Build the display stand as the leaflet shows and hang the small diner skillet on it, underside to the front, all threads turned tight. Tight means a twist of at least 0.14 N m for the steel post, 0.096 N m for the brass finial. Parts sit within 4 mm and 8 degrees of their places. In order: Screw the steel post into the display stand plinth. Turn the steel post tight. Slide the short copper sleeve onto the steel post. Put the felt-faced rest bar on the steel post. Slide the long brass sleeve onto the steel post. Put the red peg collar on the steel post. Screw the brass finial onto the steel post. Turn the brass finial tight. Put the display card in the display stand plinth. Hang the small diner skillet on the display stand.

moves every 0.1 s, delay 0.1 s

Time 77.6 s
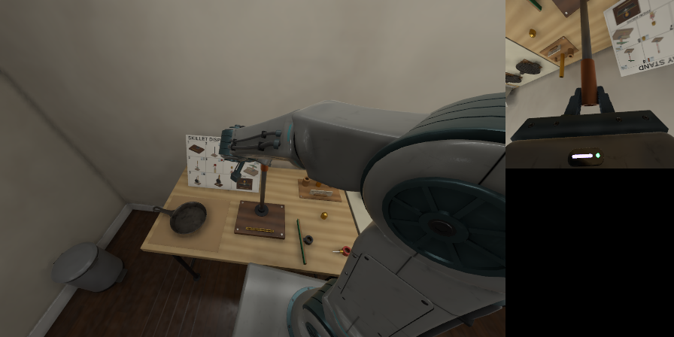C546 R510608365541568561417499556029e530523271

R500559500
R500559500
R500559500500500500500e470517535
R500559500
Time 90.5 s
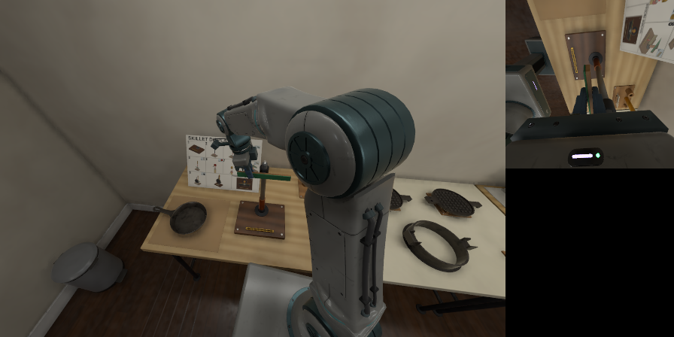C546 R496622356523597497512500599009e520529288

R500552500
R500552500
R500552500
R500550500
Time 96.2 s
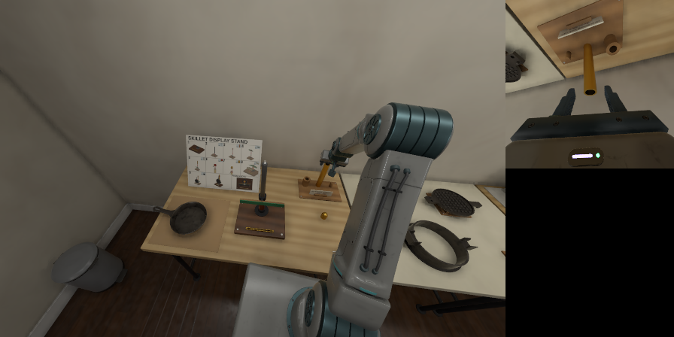C546 R592651403516587547406499533055e563543312

R504521512
R505528515
R505525514
R503515508
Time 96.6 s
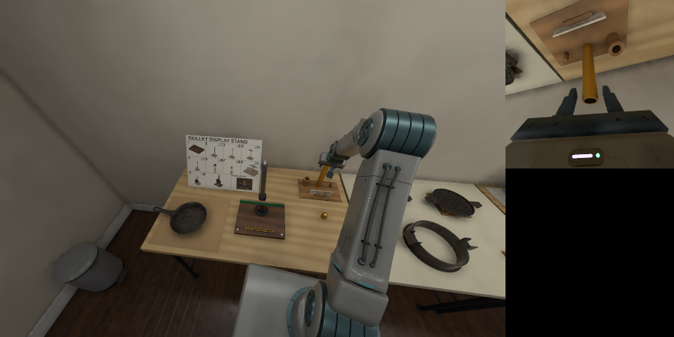C546 R594660408516587547406499533048e565550319

hold
hold
R499499499500500499460
R500500500500500499460
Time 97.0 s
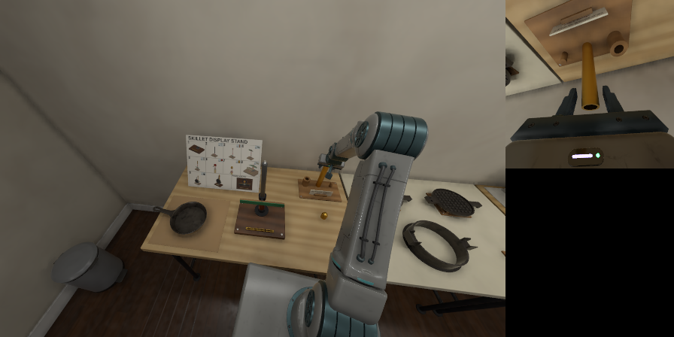C546 R594661409516587547406499533048e566551320

R500500500500500500460
R500500500500500500490
R500500500500500500490
R500500500500500500490
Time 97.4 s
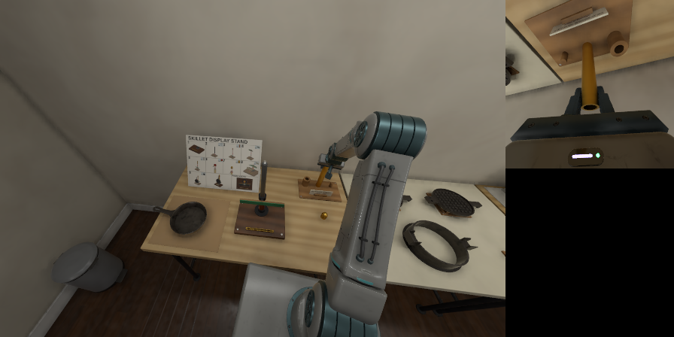C546 R594661409516587547406500533028e565551320

R500500500
hold
hold
hold
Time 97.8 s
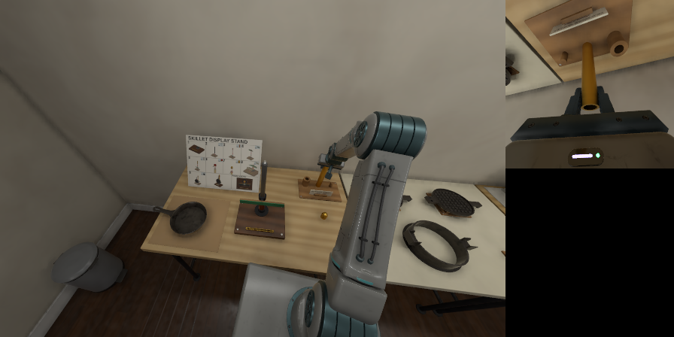C546 R594661409516587547406500533028e565551320

hold
R500490500
R500480500
R500468501
R499462499
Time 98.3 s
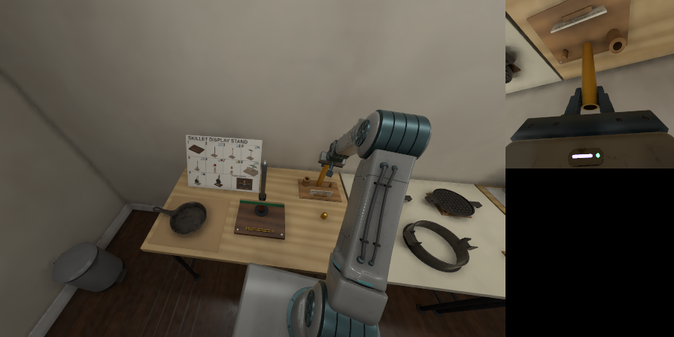C546 R594655409516587547406500533028e564548317

R493455498
R486452495
R475452492501499500500
R469453489
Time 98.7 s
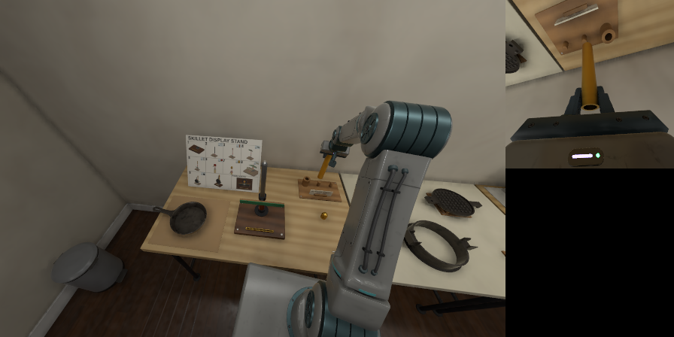C546 R589637407516587547405500533028e559539308

R465454488500499500500
R464454488
R464455489
R464455489500499500500
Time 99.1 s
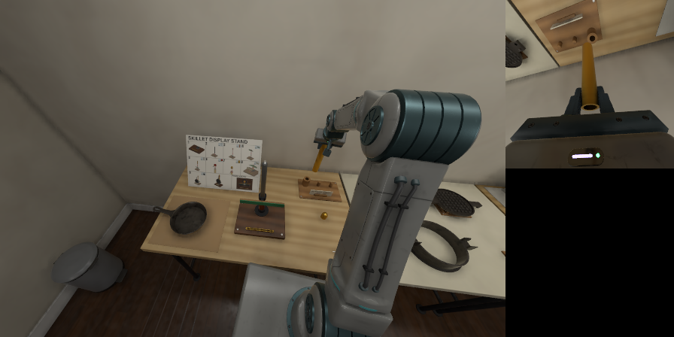C546 R574619402516587547405500532028e549531297

R465455488
R464455488
R464455488501499500500
R463456487
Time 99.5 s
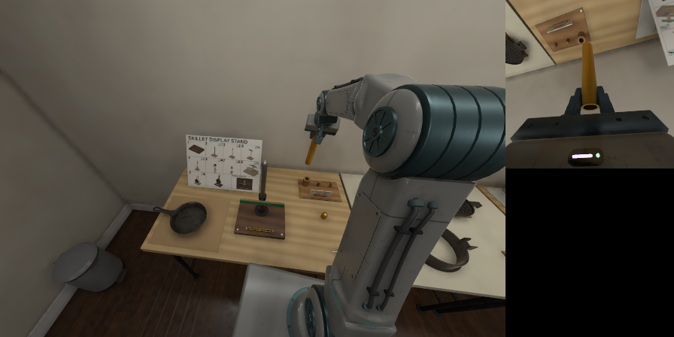C546 R560601397515587548405500531028e543526286

R463457485
R462458484500499500500
R461460483
R460463481
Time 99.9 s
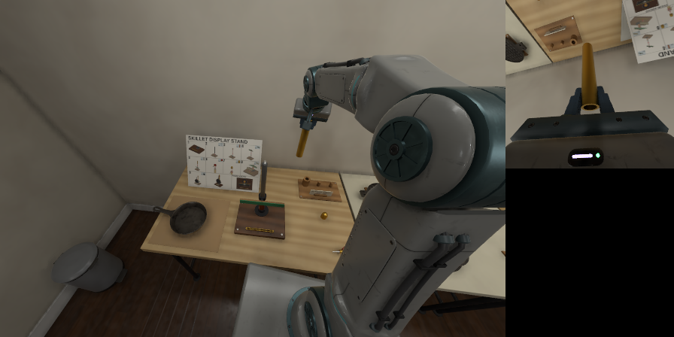C546 R545585391515587548405500530028e540523276

R458465478501499500500
R458468475501498500500
R457472472
R457477470500499500500
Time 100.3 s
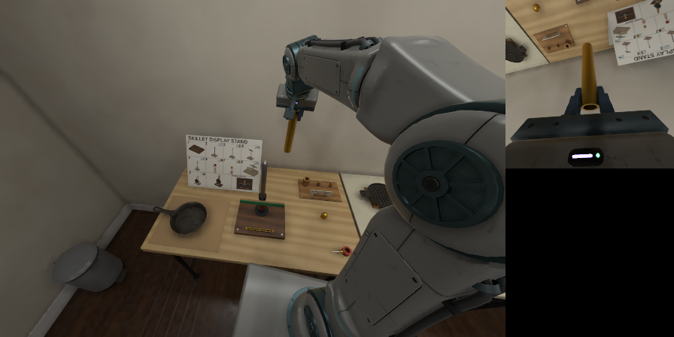C546 R528572381514586549404500528028e538522267

R457484467500498500500
R459490466
R467495469500498500500
R476498477
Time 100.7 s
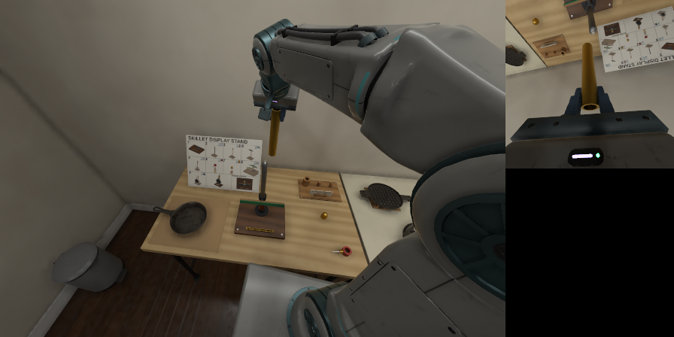C546 R512567368514586549404500526028e539521259

R488500487
hold
hold
R500499500
hold
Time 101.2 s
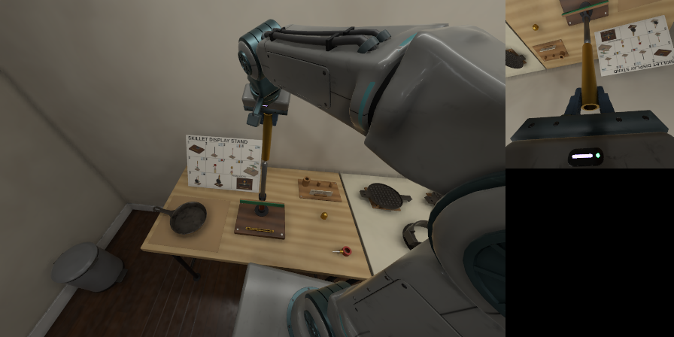C546 R509568364513586549403500526028e539521257

R500502500
R500507500499500501500
R500511500
R500511500499500500500
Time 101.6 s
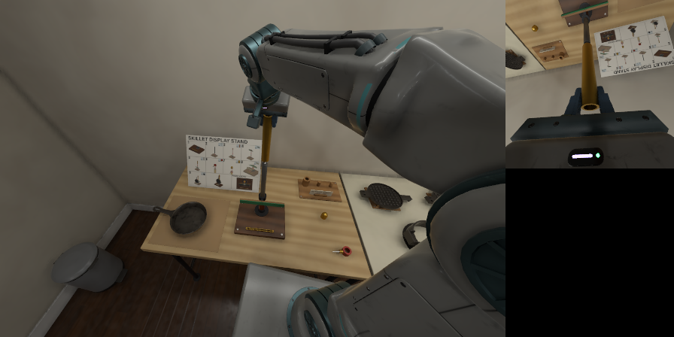C546 R509570364512587548403500526028e539521257

R500511500
R500510499
R501507499
hold
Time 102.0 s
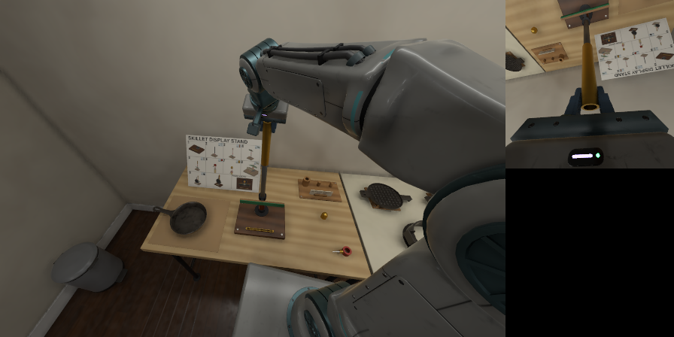C546 R509575364513587548403500526028e538521257

hold
hold
R500510500
R500524500
R500540500
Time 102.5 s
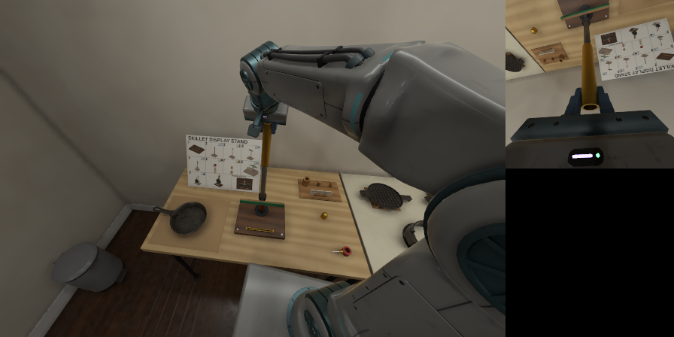C546 R509576365513587548403500526028e538521257

R500549499
R500555499
R500556499
R500555499
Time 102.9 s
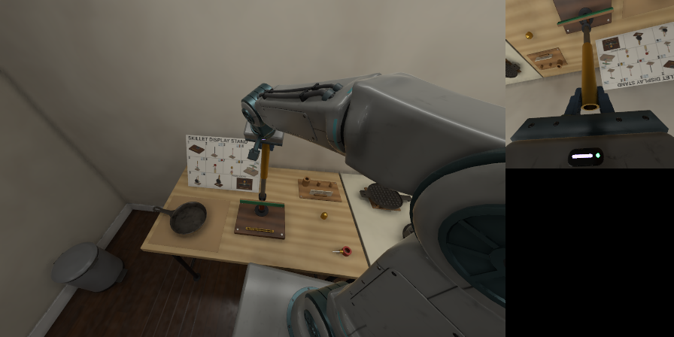C546 R509598365513587548403500526028e537521262

R500554499
R500545499
R500535499
R500523499
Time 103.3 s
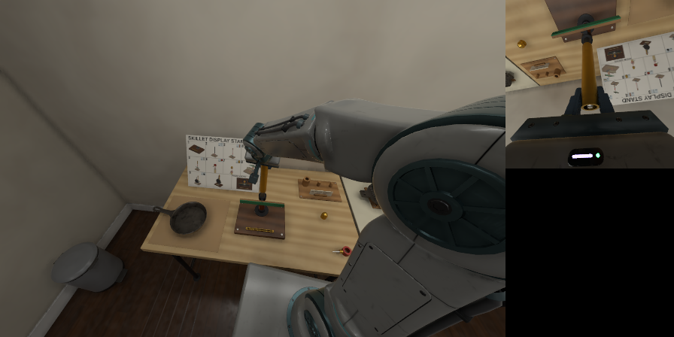C546 R509619365513587548403500526028e535522271

R500516499
R500508499
hold
hold
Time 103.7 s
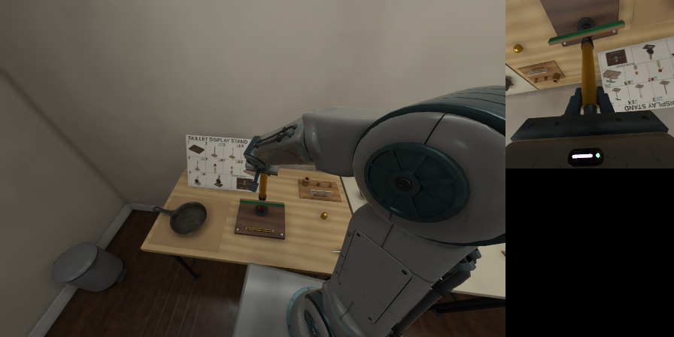C546 R509625365513587548403500526028e534523273

R500501500500500500518
hold
hold
hold
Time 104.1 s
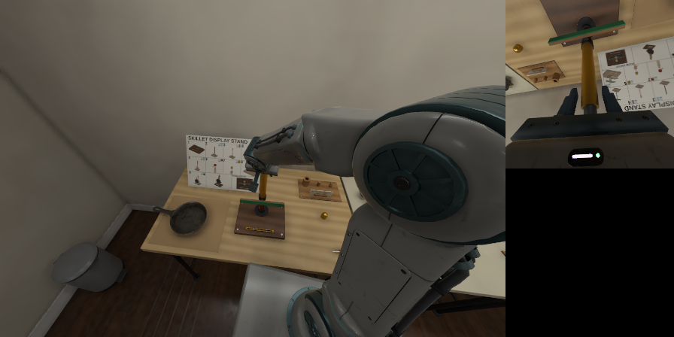C546 R509625365513586549403500526046e534523273

hold
hold
R498493490
R497486480499501501516
R505484470499506502500
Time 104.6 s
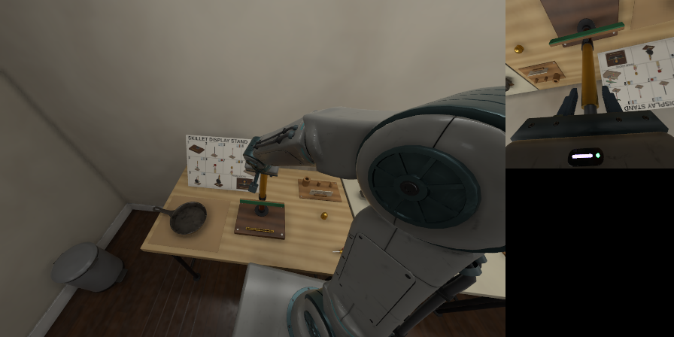C546 R508622361513587548403500526062e535522269

R519490466497512503500
R536502470496518505500
R548513476495523506500
R554520480494526507500
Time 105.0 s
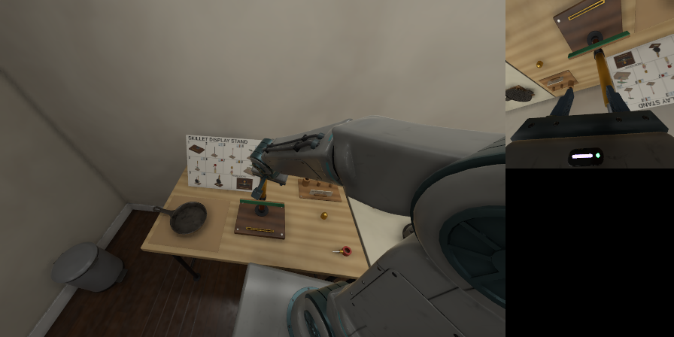C546 R521622349517590541412495547062e538521259

R554521480494527507500
R553522479494528507500
R552524479495528506500
R551527480495528505500
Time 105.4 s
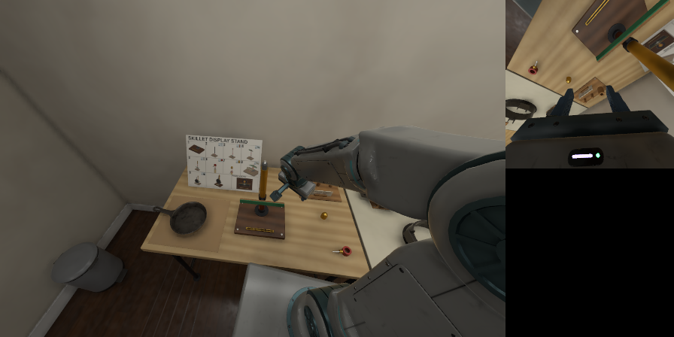C546 R542631341521594526437493578062e540521259

R550529480496528504500
R548532479496529503500
R546534480497529503500
R543537481497529502500
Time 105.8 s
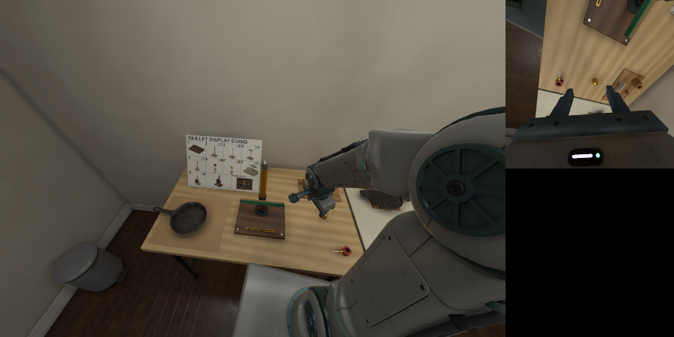C546 R562644333523597512473495596062e542522269

R542538481498529501500
R540540481498528500500
R538541481498528499500
R537543481498528499500
